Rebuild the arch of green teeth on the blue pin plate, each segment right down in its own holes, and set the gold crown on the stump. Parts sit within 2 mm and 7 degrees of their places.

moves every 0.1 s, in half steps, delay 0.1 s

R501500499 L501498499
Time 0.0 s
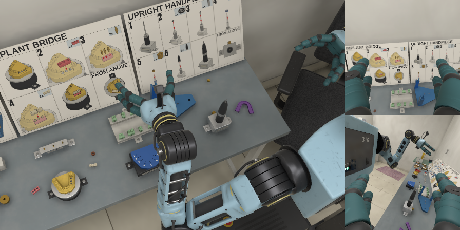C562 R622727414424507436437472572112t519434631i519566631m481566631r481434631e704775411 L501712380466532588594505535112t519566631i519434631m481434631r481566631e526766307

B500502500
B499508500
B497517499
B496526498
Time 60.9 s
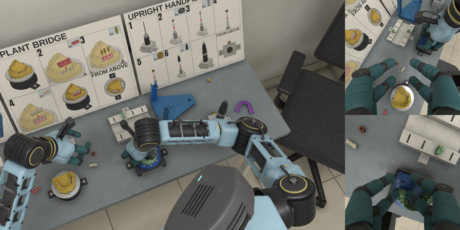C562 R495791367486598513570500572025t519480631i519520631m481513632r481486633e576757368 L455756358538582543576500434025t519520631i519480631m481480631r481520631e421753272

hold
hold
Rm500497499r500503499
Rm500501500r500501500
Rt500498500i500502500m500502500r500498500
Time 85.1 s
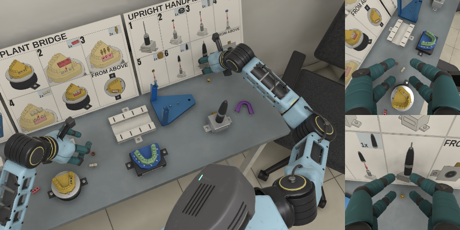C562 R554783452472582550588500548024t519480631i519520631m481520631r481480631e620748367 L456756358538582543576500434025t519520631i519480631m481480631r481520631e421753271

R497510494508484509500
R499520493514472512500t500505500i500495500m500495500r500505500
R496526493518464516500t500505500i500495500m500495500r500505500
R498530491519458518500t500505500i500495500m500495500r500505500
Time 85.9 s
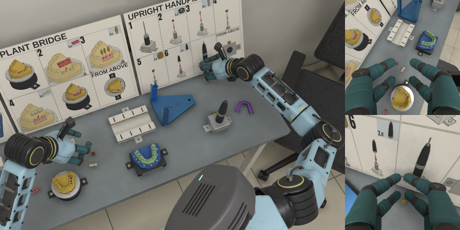C562 R553789450448571549570502572003t519491631i519510631m481510631r481490631e627750362 L456756358538582543575500434025t519520631i519480631m481480631r481520631e421753271

R499534496515474513500i500495500m500495500r500504500
R500534497t500504499i500494498m500494498r500506498
R500534497t500505498i500493497m500494497r500507497
R500528497
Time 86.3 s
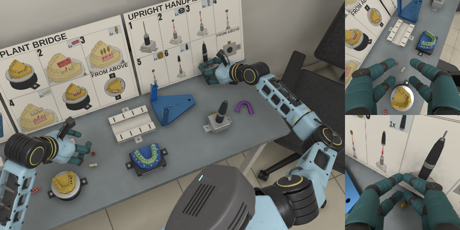C562 R552794449436562544557501582000t519494632i519507632m481507632r481493632e628753360 L456756358538582543576500434025t519520631i519480631m481480631r481520631e421753272

R500522497
hold
Rt500504498
Ri500494497m500495498
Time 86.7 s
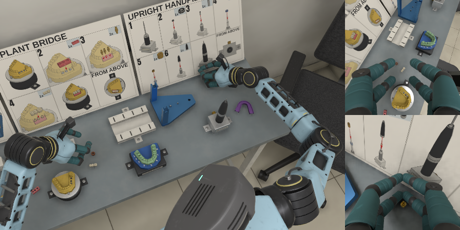C562 R552798449435561544556500583000t519495631i519507631m481507631r481494631e627755359 L456756358538582543576500434025t519520631i519480631m481480631r481520631e421753272

Ri500495497r500505497
Rr500505498
Rt500503499
Rr500505498
R503498497i500495498
R507500493t500503498
R515500489501504499500m500496498
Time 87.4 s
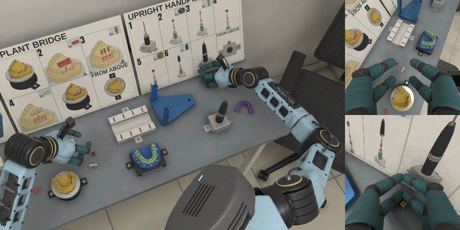C562 R552798449435561544556500583000t519495631i519507631m481507631r481494631e627755359 L456756358538582543576500434025t519520631i519480631m481480631r481520631e421753272

R519500485501510499500
R523498481500520500500t500502499
R527498476500526500500r500503498
R527498473500530500500m500498499r500501499
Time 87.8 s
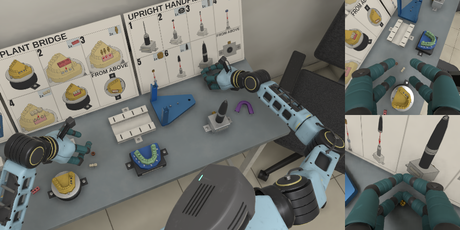C562 R555799448438562548561500579000t519494631i519507631m481505630r481496630e630754357 L456756358538582543575500434025t519520631i519480631m481480631r481520631e421753272

R525498471500530500500i500496498m500499499
R522498471500530500500r500500499
R520496474501528501500m500500499
R515494481501522501500m500500499r500500499
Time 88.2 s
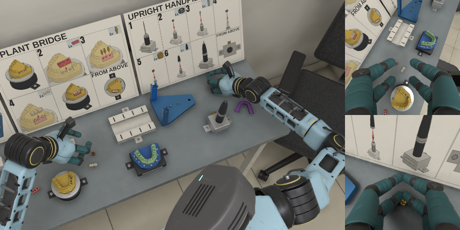C562 R559799444447562558573499568000t519494631i519507631m481506630r481495630e636751354 L456756358538582543575500434025t519520631i519480631m481480631r481520631e421753272

R509488489
R503478494499504499500
R499472499497494497500t500502499
R497472497495480491500
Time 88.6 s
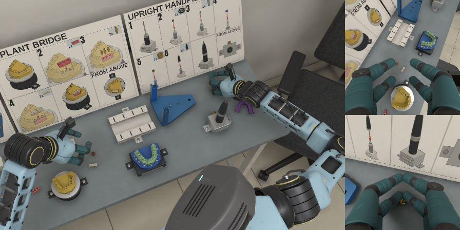C562 R561797442451562562578499563000t519494631i519507631m481507630r481493630e638750352 L456756358538582543576500434025t519520631i519480631m481480631r481520631e421753272

R496476498492468488500
R496480496492458486500m500498499
R496482496491454484500r500502499
R493482495491450484500t500502499
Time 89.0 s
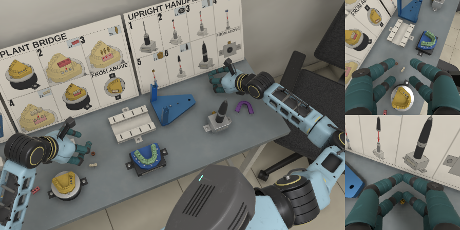C562 R560794442446567551567497574000t519494631i519507631m481507630r481493630e638747354 L456756358538582543576500434025t519520631i519480631m481480631r481520631e421753272

R492482494491450484500
R492482494491450484500
R493482493491450484500m500498499
R493482493491450484500i500497498r500503499
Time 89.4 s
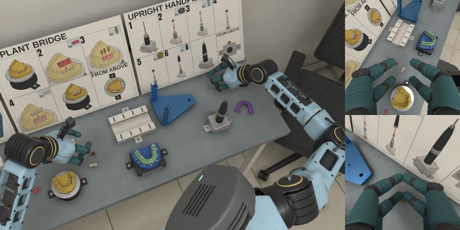C562 R559791441441574533546496589000t519494631i519507631m481507630r481494630e634747358 L456756358538582543576500434025t519520631i519480631m481480631r481520631e421753272

R493482493491452484500m500497499
R493484493489456485500
R493486493492464488500
R495490494495476491500
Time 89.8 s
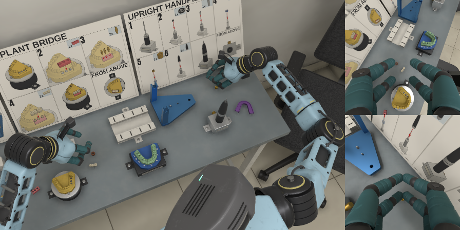C562 R558789440442581512520499598000t519494631i519507630m481507630r481494630e625747365 L456756358538582543576500434025t519520631i519480631m481480631r481520631e421753272

hold
R500496497
hold
hold
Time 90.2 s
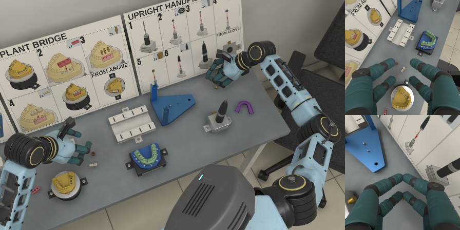C562 R558788439443582508514500599000t519494631i519507630m481507630r481494630e623747366 L456756358538582543576500434025t519520631i519480631m481480631r481520631e421753272

hold
Rt500498501i500500501m500500501r500500501
Rt500485504i500514505m500515506r500484506
Rt500465506i500532506m500536507r500463507
Rt500449502i500550502m500547504r500453504
Rt500455496i500546497m500542498r500456497
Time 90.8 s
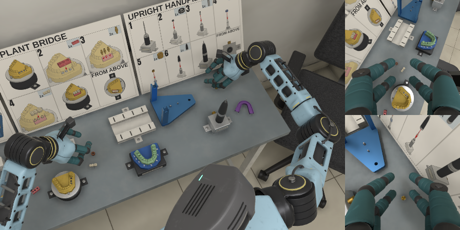C562 R558788439443582508514500599041t519470637i519527636m481528637r481472637e623747366 L456756358538582543576500434025t519520631i519480631m481480631r481520631e421753272

Ri500533495m500531494r500468494
Ri500517495r500482494
Ri500507497
Rm500503498r500498498
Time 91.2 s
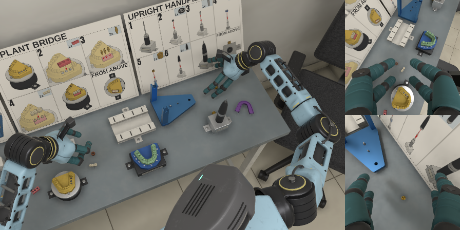C562 R558788439443582508514500599112t519434631i519566632m481565632r481434632e623747366 L456756358538582543576500434025t519520631i519480631m481480631r481520631e421753272

R500500497500498500500t500511500i500488500m500489499r500512500
R500502497500494497500t500512500i500488500r500512500
R500506497500490494500t500511499i500489499m500490499r500511499
R500508497500486494500t500510499i500490499m500490499r500510499
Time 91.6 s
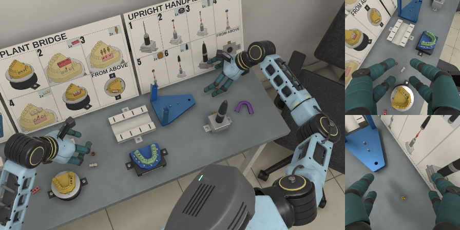C562 R558789439444582508513500599096t519444632i519557632m481557632r481443632e623747366 L456756358538582543576500434025t519520631i519480631m481480631r481520631e421753272

R500510497500484492500t500511499i500489500m500489500r500511500
R500512497500482492500t500512492i500488495m500488496r500512494
R499512496500480492500t500514486i500488489m500488489r500513488
R499512496500480492500t500516483i500483482m500483482r500517482
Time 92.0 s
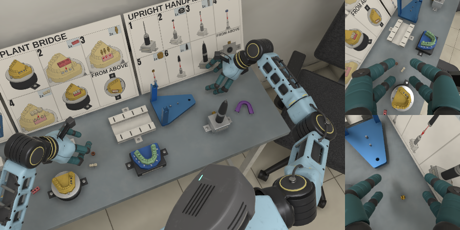C562 R558791439446584503504499600069t519459627i519544629m481544629r481457629e620747368 L456756358538582543576500434025t519520631i519480631m481480631r481520631e421753272

R500512494500482492500t500512487i500486484m500486484r500514485
R500514494502482490500t500509491i500489488m500489488r500510489
R502512496502482490500t500508496i500491493m500491493r500509494
R500512497502482490500t500510498i500491496m500492496r500508496
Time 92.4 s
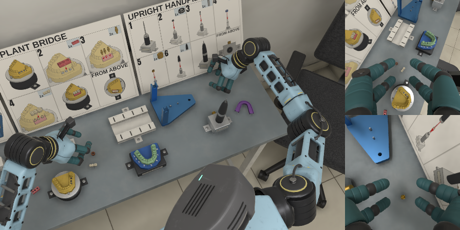C562 R558793439450587498494499600037t519474610i519527612m481527612r481473612e617746369 L456756358538582543576500434025t519520631i519480631m481480631r481520631e421753272

R502514496500480492500t500504499i500491498m500491498r500509498
R502512496500480492500t500503499i500499499m500499499r500500499
R502512496500482492500t500504499i500497498m500497498r500502498
R502514496500482492500t500501500i500499499m500498499r500502499
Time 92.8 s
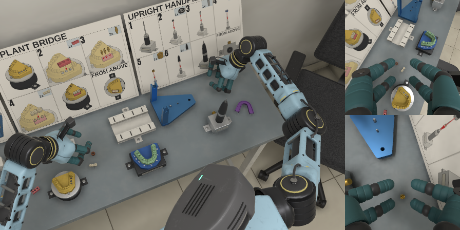C562 R558795438455589493484499599023t519481609i519520609m481521609r481479609e614746371 L456756358538582543576500434025t519520631i519480631m481480631r481520631e421753272

R500520497500486492500t500501499i500495498m500495498r500505498
R499526496t500500501i500498501m500497501r500503501
R500532497t500502500i500499500m500499500r500501500
R500534497t500499501i500501501m500501501r500499501
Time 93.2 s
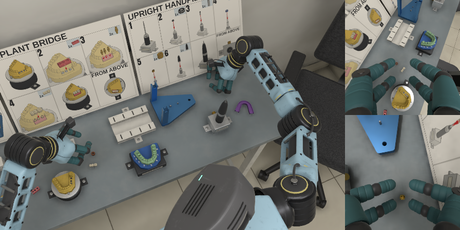C562 R558798438459590490477500597018t519483609i519517608m481517608r481483608e610746372 L456756358538582543576500434025t519520631i519480631m481480631r481520631e421753272

R501530499t500500501i500500501m500500501r500500501
R500522497t500499501
R500514497t500500499
R500508497t500500499
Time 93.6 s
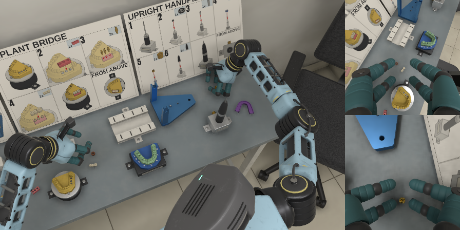C562 R558803438459591490477500597018t519483610i519517609m481517609r481483609e609747372 L456756358538582543576500434025t519520631i519480631m481480631r481520631e421753272

hold
hold
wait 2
Rt500505501i500495500m500495500r500505500
hold
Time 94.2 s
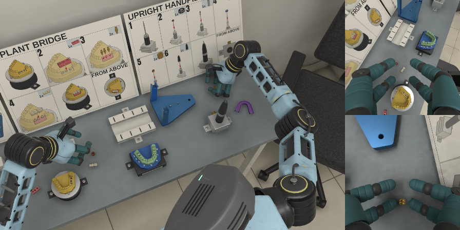C562 R558804438459591490477500597018t519483609i519517609m481517609r481483609e609748372 L456756358538582543576500434025t519520631i519480631m481480631r481520631e421753272

Rt500505500i500495500m500495500r500505500
Rt500505500i500495500m500495500r500505500
Rt500505500i500495500m500495500r500505500
Rt500505500i500495500m500495500r500505500
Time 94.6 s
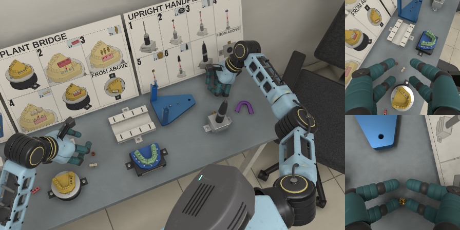C562 R558804438459591490477500597007t519489609i519512609m481511609r481488609e609748372 L456756358538582543576500434025t519520631i519480631m481480631r481520631e421753272

Rt500505500i500495500m500495500r500505500
Rt500501499i500499499m500499499r500501499
Rt500501498i500498498m500497497r500503497
Rt500500498i500499498
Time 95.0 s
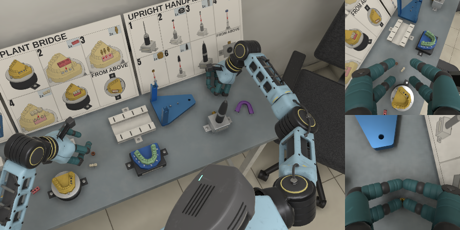C562 R558804438459591490477500597000t519494610i519508610m481508610r481491610e609748372 L456756358538582543576500434025t519520631i519480631m481480631r481520631e421753272

Rt500501499i500498498
Ri500499499
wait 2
R501492499e500490503
R501488499
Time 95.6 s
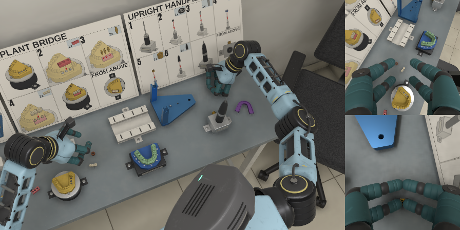C562 R558804438459591490477500597000t519494608i519507608m481508609r481491609e609748372 L456756358538582543576500434025t519520631i519480631m481480631r481520631e421753272

R501488499
hold
hold
hold
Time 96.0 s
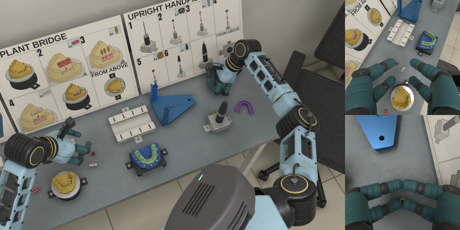C562 R558803438459591490477500597000t519494608i519507608m481508609r481491609e609747372 L456756358538582543576500434025t519520631i519480631m481480631r481520631e421753271

R500498497
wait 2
R500496497
R500494497
R500488497
R499484496
R497480494
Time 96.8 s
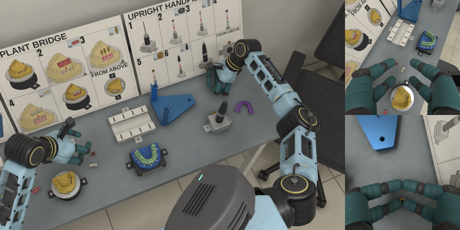C562 R558802438459591490477500597000t519494608i519507608m481508609r481491609e609746372 L456756358538582543576500434025t519520631i519480631m481480631r481520631e421753271

R493476490500502500500
R489470485500506500500
R487466482500508500500
R483462478500510500500
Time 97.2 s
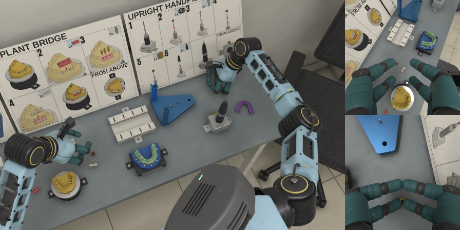C562 R557798437459591491478500598000t519494608i519507608m481508609r481491609e612746372 L456756358538582543576500434025t519520631i519480631m481480631r481520631e421753271

R477458475500510500500
R473456471500512500500
R470456468499514501500
R469458466499514501500
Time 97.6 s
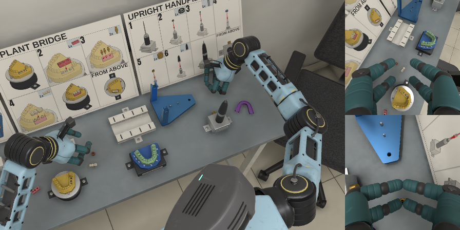C562 R554793434459591493483500599000t519494608i519507608m481508609r481491609e615745371 L456756358538582543575500434025t519520631i519480631m481480631r481520631e421753271

R468458465499516501500
R468458465500516500500
R468456465500516500500
R468458465500516500500
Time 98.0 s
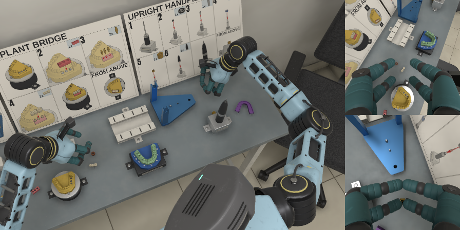C562 R549787429458591496491500600000t519494608i519507608m481508609r481491609e618744370 L456756358538582543575500434025t519520631i519480631m481480631r481520631e421753272

R466460463499516501500
R466464463499516501500
R465468462499516501500
R465472462500516500500
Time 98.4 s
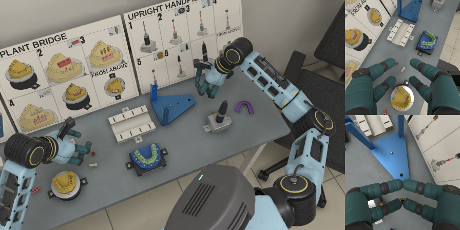C562 R544781424458591500500500600000t519494608i519507608m481508609r481491609e619744369 L456756358538582543575500434025t519520631i519480631m481480631r481520631e421753272

R462478462500518500500
R459484459500518500500
R459488456499520499500e494500503
R459494456497520500500e493500504
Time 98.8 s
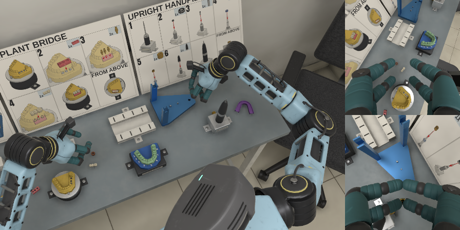C562 R538777419459591504509500600000t519494608i519507608m481508609r481491609e619744369 L456756358538582543575500434025t519520631i519480631m481480631r481520631e421753272

R459496456500520500500
R458498454499520501500
R458498454500520500500
R458498454500522500500
